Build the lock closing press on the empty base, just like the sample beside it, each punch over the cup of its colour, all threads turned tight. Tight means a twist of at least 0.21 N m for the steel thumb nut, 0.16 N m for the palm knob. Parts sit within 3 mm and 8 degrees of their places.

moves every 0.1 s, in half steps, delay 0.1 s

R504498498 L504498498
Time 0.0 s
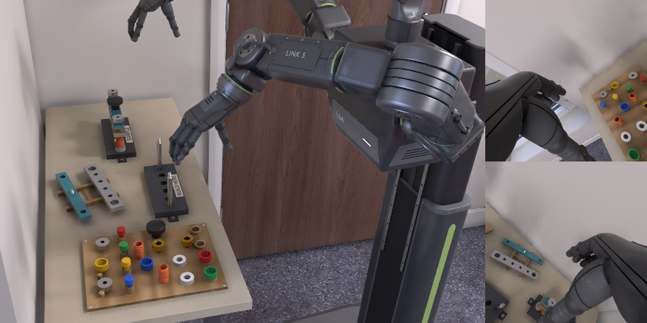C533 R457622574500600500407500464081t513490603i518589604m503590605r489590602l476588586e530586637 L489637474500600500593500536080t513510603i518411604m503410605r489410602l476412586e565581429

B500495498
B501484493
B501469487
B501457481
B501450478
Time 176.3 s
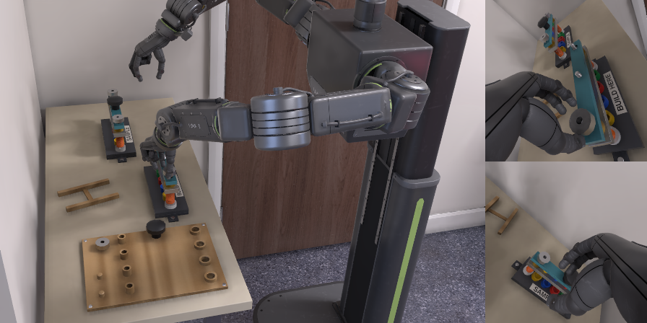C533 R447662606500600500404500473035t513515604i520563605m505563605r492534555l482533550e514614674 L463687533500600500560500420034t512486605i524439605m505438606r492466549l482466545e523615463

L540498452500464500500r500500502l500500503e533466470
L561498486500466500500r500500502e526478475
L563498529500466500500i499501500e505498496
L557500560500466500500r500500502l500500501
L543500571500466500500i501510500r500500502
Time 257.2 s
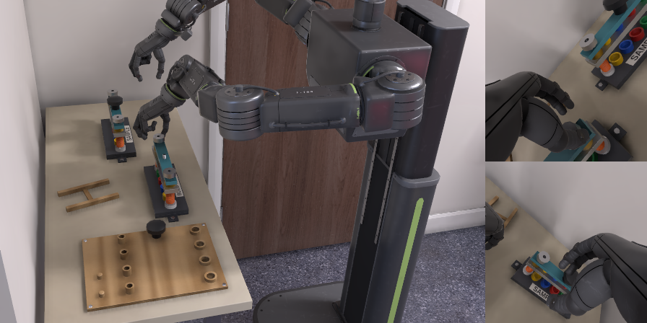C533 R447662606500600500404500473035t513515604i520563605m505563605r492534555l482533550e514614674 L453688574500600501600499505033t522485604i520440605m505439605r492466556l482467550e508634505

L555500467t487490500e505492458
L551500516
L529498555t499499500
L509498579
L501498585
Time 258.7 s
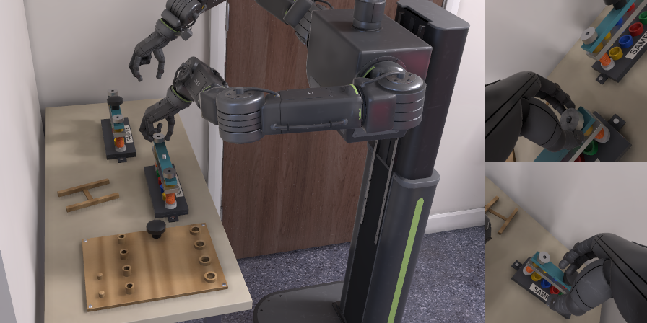C533 R447662606500600500404500473035t513515604i520563605m505563605r492534555l482533550e514614674 L457688573500600500600500505027t513482605i520443606m506442606r492466556l482467550e508634503

Lt502479494i499510497m499510496r500500497l500500498
L505500498t503468488i498516494m499515493
Lt503467486i498518493m499517492l501500498
L503498497500502500500t503467486i497519493m499518492r500500498l501499498
L504498498500512500500r500500498
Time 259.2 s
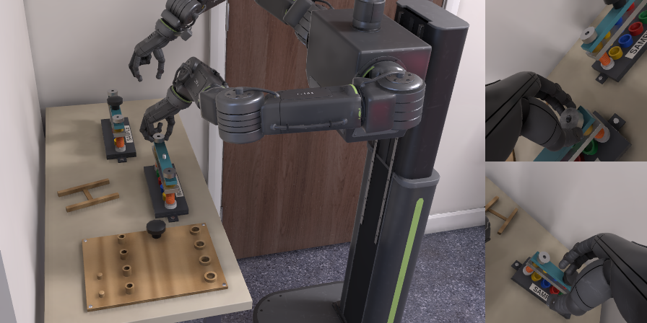C533 R447662606500600500404500473035t513515604i520563605m505563605r492534555l482533550e514614674 L457688573500600500600500505022t513478604i521444605m505443605r492466553l482467548e508634503

L504498498500524500500r500500498l500500498
L504498498500534500500m501516493r500500498l500500498
L504498498500538500500
L504498498500538500500t500467485r500500498l500500498e505510476
L504498500500538500500
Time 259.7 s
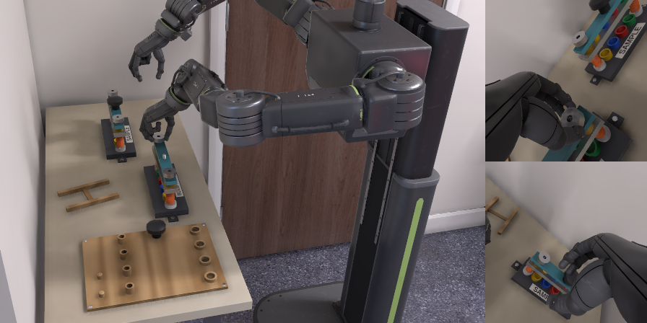C533 R447662606501600500404500473035t513515604i520563605m505563605r492534555l482533550e514614674 L457688573500600500599500489021t517478604i521444606m505445605r492466550l482467545e508634499

L504498500500538500500t497467485m499515493r500499498l500499499e507518477
L504498500502538499500
L504498500502532499500
L504498498500524500500
L502498499501516502500t495469486m501516493r499499499l500499499
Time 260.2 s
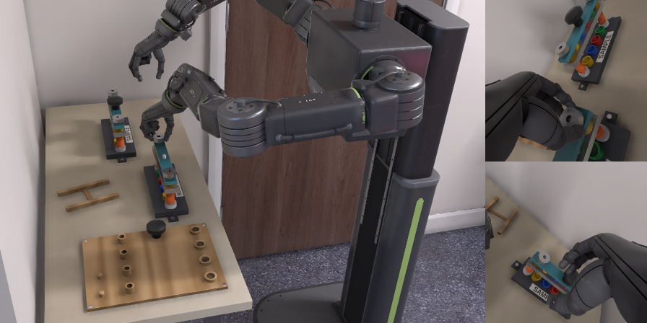C533 R447662606500600500404500473035t513515604i520563605m505563605r492534555l482533550e514614674 L457688573501600500593499463020t517477604i521444606m503445605r492465548l482466544e509636495

L501498497501514502500
L503498497500512500500
L503498497500514500500
L502498499500514500500t494469486m502516493
L502498499500514500500
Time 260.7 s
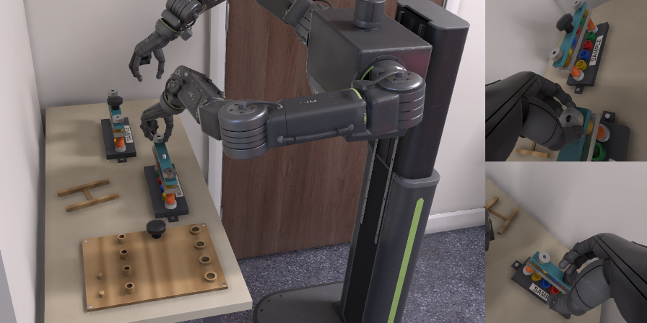C533 R447662606500600500404500473035t513515604i520563605m505563605r492534555l482533550e514614674 L457688573500600500589500454020t515477604i521444606m503445605r491464547l482465543e509636493

L502498499500514500500
L504498500500514500500
L504498500500514500500t497468486m500515494
L504498500500514500500
L504498500502514499500
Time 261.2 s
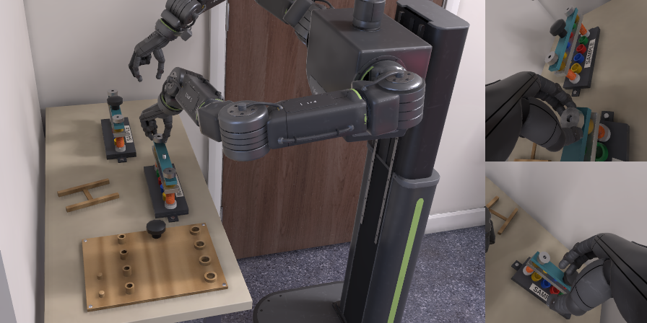C533 R447662606501600500404500473035t513515604i520563605m505563605r492534555l482533550e514614674 L457688573500600500584500445021t513478604i521444606m506445605r491464547l482465543e510636492

L504498498500514500500
L504498500500514500500
L504498500500514500500
L504498500500514500500
L504498500500514500500
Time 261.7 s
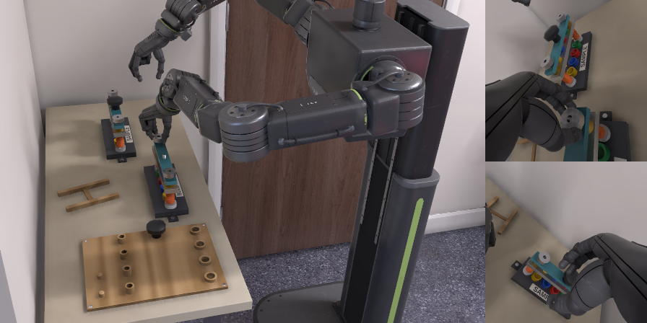C533 R447662606501600500404500473035t513515604i520563605m505563605r492534555l482533550e514614674 L457688573500600500578500438021t512478604i521444606m506444605r491464547l482465543e510637492

L504498500500514500500
L504498500500514500500
L504498500500514500500
L504498500500514500500
L504498500500514500500
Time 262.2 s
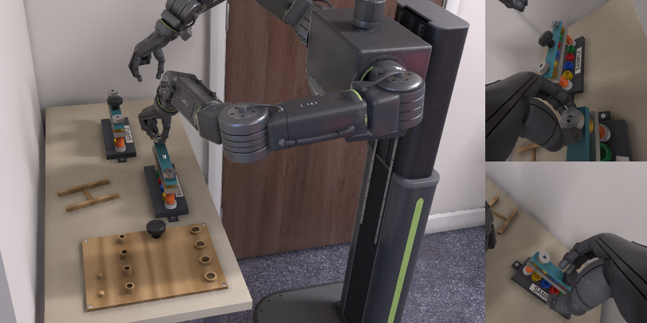C533 R447662606501600500404500473035t513515604i520563605m505563605r492534555l482533550e514614674 L456688573500600500572500431021t512478604i521444606m506444605r491464547l482465543e510637491

L504498500500516500500t500468486i496519492
L504498500500522500500
L504498500502530499500
L504498500502528499500
L504498500500522500500
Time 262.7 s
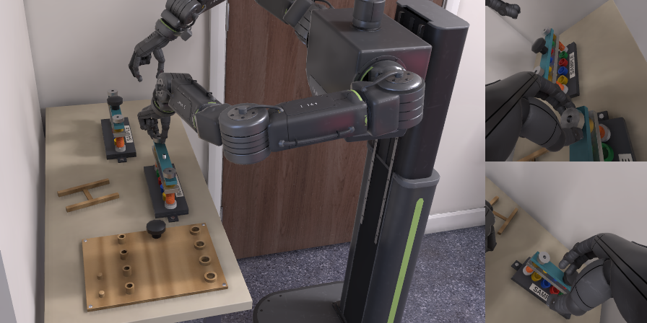C533 R447662606501600500404500473035t513515604i520563605m505563605r492534555l482533550e514614674 L456688573500600500563500422021t513478604i520444605m506445605r491464547l482465543e510637491

L504498500500518500500
L506498499500516500500
L506498499500514500500e498500505
L506498499500516500500
L504498498500498500500
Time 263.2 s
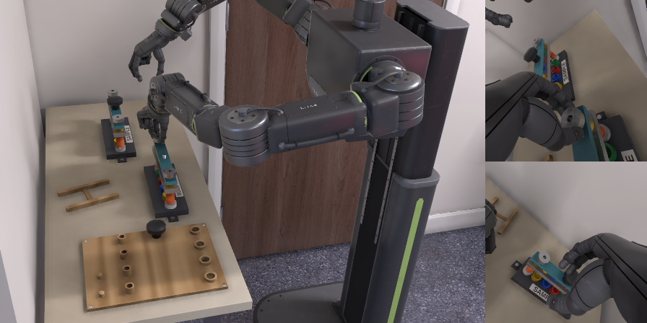C533 R447662606501600500404500473035t513515604i520563605m505563605r492534555l482533550e514614674 L456688573501600500552500415021t514478604i519444605m506445605r491464547l482465543e510638491

Lt496467485
hold
hold
hold
Lt497481494i499511497m499508497
Lt500498500i500501500m500501500
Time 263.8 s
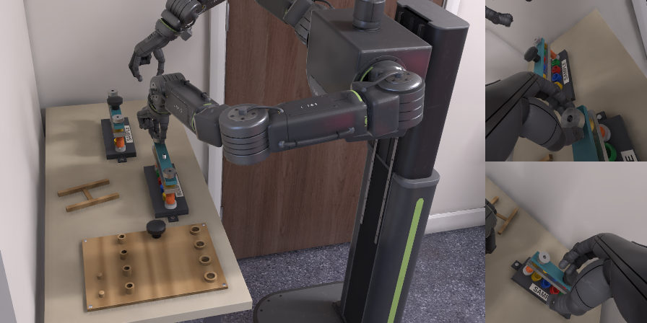C533 R447662606500600500404500473035t513515604i520563605m505563605r492534555l482533550e514614674 L456688573501600500554500416022t514479604i520444605m506445605r491464547l482465543e510638491

Lt500501500i500499500m500499500
Lt500501500i500499500m501498500
Lt499501500i499499500m501498500
Lt499502500i499498500m501498500
Lt499505499i500495499m500495499r500501502l500501501
Lt499503499m499495499r500502505l500502504
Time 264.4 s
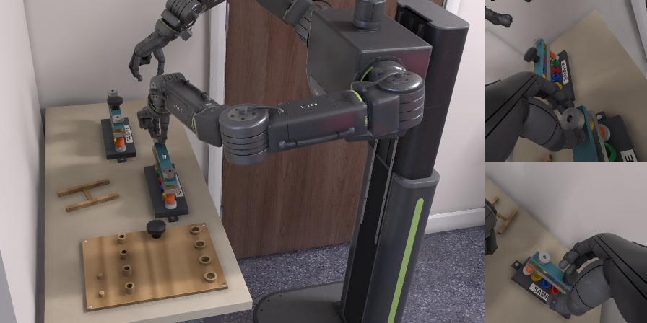C533 R447662606500600500404500473035t513515604i520563605m505563605r492534555l482533550e514614674 L456688573501600500553500415029t514482605i519440606m507441606r491464547l482465543e510638491

Lt499501500i501498500m499497500r500500504l500501503
Lm499500500r500500502l501502503
L502498499500490500500r500500502l501502503
L503498501499472503500l501501503
L504498500499464503500t499495500i500505500m500505500r500501504l500500503
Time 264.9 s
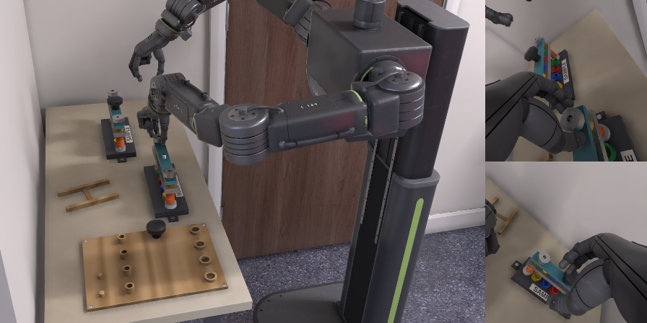C533 R447662606501600500404500473035t513515604i520563605m505563605r492534555l482533550e514614674 L456688573501600500556500417034t513484604i520437605m505438605r491466552l482468548e510638491

L504498498501472502500l500499502
L503498497500486500500t500495500i500506500m500504500
Lt500501500i500505500m500505500
Li500501500
Lt500494499i499504499m500502499
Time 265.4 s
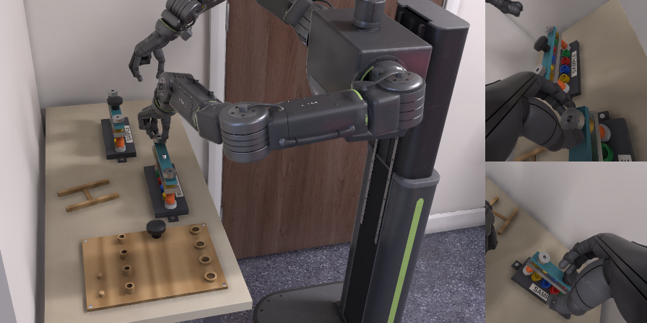C533 R447662606500600500404500473035t513515604i520563605m505563605r492534555l482533550e514614674 L456688573500600500567500426026t513481605i521442606m505443605r491467556l482467550e510636491

Lt502478494i498511497m500508496r500499498l500500498
Lt504466487i497518494m499514493r500500497l501500498
Lt503473490i498515495m499512495
Lr500500498l501499498
L502498499t503471488i498517494m500514494r500500498l501500498
Lt503472488m500513494r500500498l500500498
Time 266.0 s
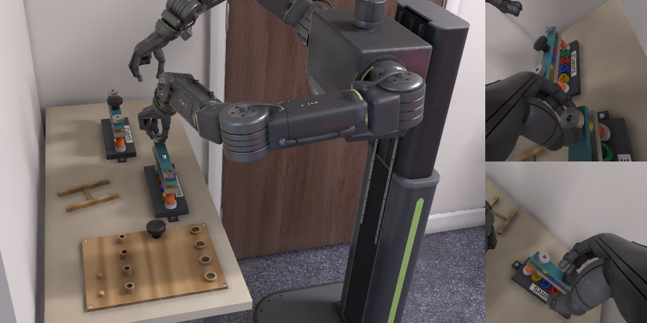C533 R447662606500600500404500473035t513515604i520563605m505563605r492534555l482533550e514614674 L457688573500600500567500426021t512478604i521443605m504444604r492466552l483467547e510636491

Lt503475490i497515495m500512495r500500498l500500498
Lr500500498l500500498
L502498499500506500500r500500498
L502498499500518500500r500499498l500499498
L502498499500528500500
L502498499501534502500
L504498498501536502500
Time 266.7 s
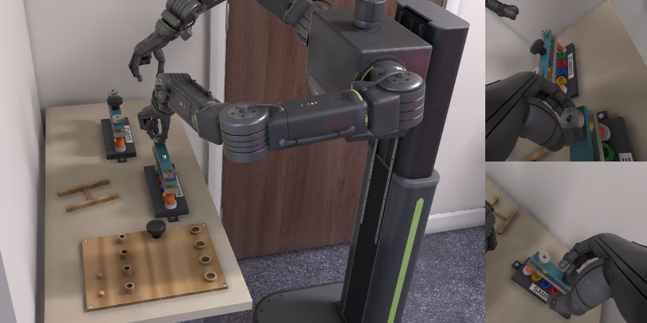C533 R447662606500600500404500473035t513515604i520563605m505563605r492534555l482533550e514614674 L456688573500600499561499421021t514478604i520443605m504445604r492466548l482466544e510637491

L504498498500538500500t500474490m500510496r500499499l500499499
L504498500500538500500t499471488i498517494m500511495
L504498500500538500500t498468486i498520493m501513495
L504498500502538499500t498465483i498521492m501514494r500499499
L504498500500540500500t496465483
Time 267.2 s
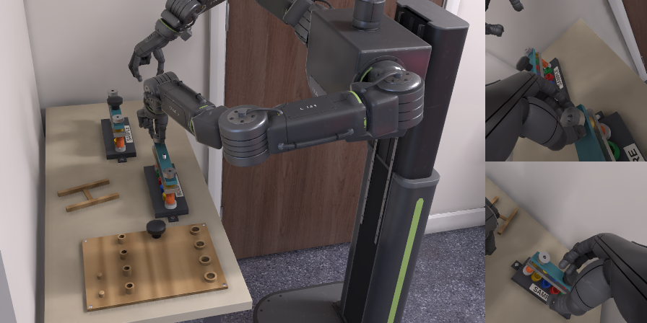C533 R447662606501600500404500473035t513515604i520563605m505563605r492534555l482533550e514614674 L456688573500600500538500408020t518478604i519443605m504446604r492465547l482465543e510640493

L507498501500534500500i498522492
L507498501500524500500t493465483
hold
Lt491465483
hold
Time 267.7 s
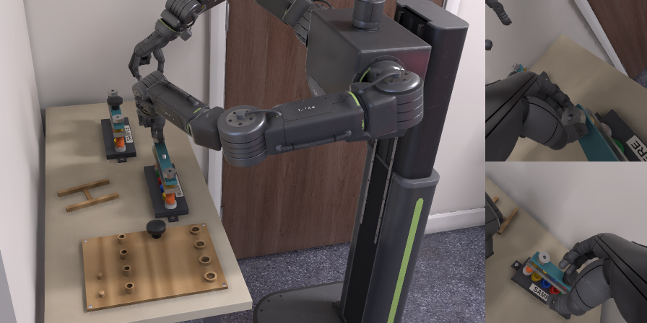C533 R447662606501600500404500473035t513515604i520563605m505563605r492534555l482533550e514614674 L456688573500600500519500402020t520478604i518443605m504447604r492464547l482465542e510642496

Lt490465483
Lt495479493i500513496m500507497
L509496500t499498500i500501500m500501500
Lt500501500i500499500m500499500
L506496499t500501500i499498500m501498500
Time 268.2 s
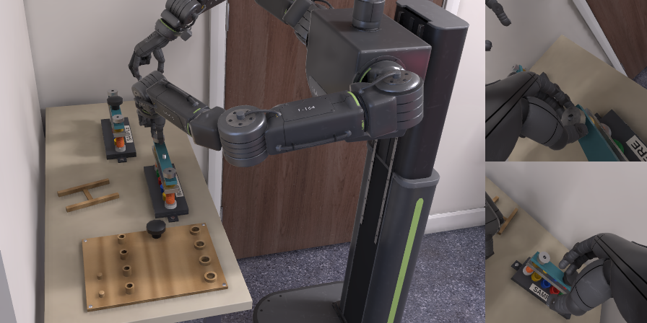C533 R447662606501600500404500473035t513515604i520563605m505563605r492534555l482533550e514614674 L456688573500600500518500402021t520478604i519442606m503447604r492464547l482465542e510642496

L505490498t500501500i500498500m501499500
L503476497t500502500i500497500m500499500
L504462489500496500500t499505500i500495500m500495500r500501501l500500501
L505452472500490500500t496510500i500490500m500488500
L507454451501480502500t494511500i501489500m501486500r500501505l501502504e508466444
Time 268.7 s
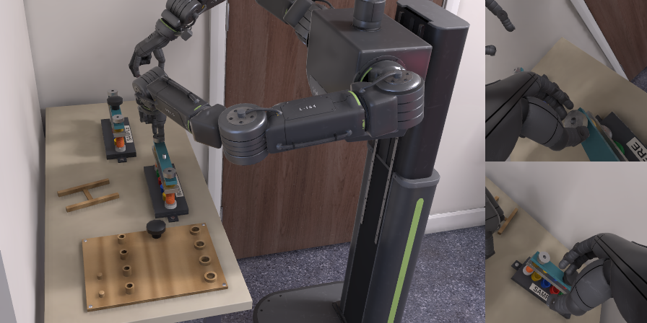C533 R447662606500600500404500473035t513515604i520563605m505563605r492534555l482533550e514614674 L457685573500600500518500402029t520482604i519438606m504442605r492464547l482465543e510640496

L508464435501468502500i501493500r500501504l501503504e516470427
L510478425500458500500t496504500l500501504
L511490423499454498500r500502503l500500503
L511496423500452500500r500501503
L510502423500452500500r500500502
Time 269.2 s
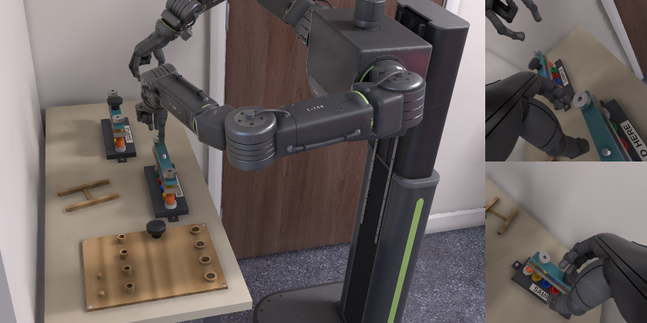C533 R447662606501600500404500473035t513515604i520563605m505563605r492534555l482533550e514614674 L458678560500600500540500408052t513493604i519428606m505428605r492466552l482467548e513634481

L510506423500452500500r500500501l500500501
L510508423500452500500r500499501
L510510425500452500500
L510512425500452500500e532494453
L510514425499452498500
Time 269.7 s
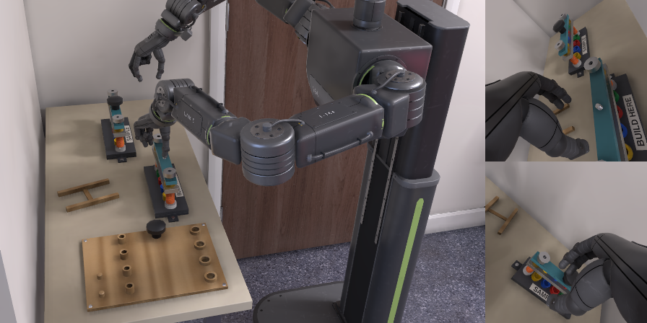C533 R447662606501600500404500473035t513515604i520563605m505563605r492534555l482533550e514614674 L459680544499600500570500428052t513493604i519428606m505428605r492466555l482467550e520633467

L510516425499452498500
L510518425500452500500
L510522425500452500500
L509524426500452500500
L509526428500452500500
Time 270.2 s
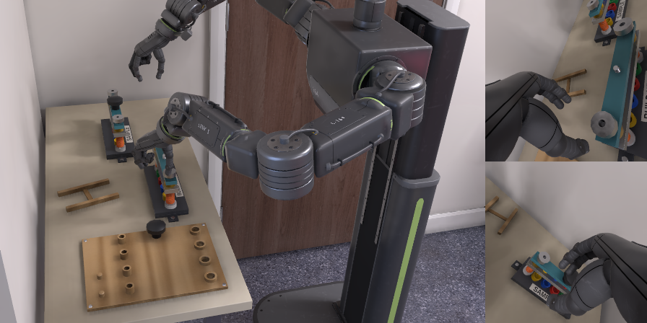C533 R447662606500600500404500473035t513515604i520563605m505563605r492534555l482533550e514614674 L460684528500600500590500457052t513493604i519428606m505428605r492466555l482467550e527634458

L510528430500452500500
L510532430500454500500
L510542434500458500500e523518483
L509554441498466501500e517522490
L507560457498476501500
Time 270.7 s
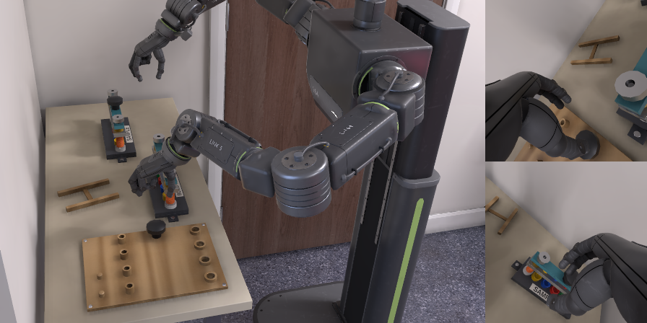C533 R447662606500600500404500473035t513515604i520563605m505563605r492534555l482533550e514614674 L462690513500600501600500491052t513493604i519428606m505428605r492466555l482467550e534638452

L504550474
L504536489
L503518497
L503506501500500500500
L503500501
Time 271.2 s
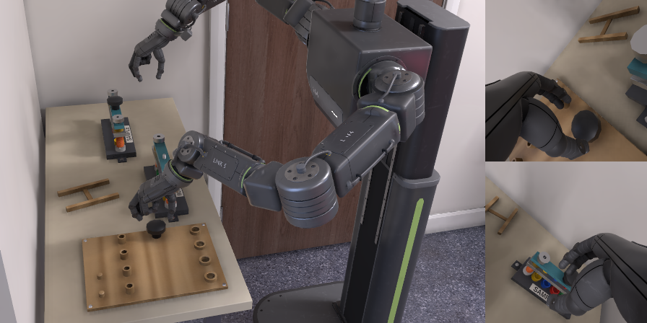C533 R447662606500600500404500473035t513515604i520563605m505563605r492534555l482533550e514614674 L462700507500600500600500501052t513493604i519428606m505428605r492466555l482467550e536642451

hold
hold
L502514499
L502530499t500497500i500501500m500503500
L502540499t500495500i500503500m500505500
L502536499t500495500
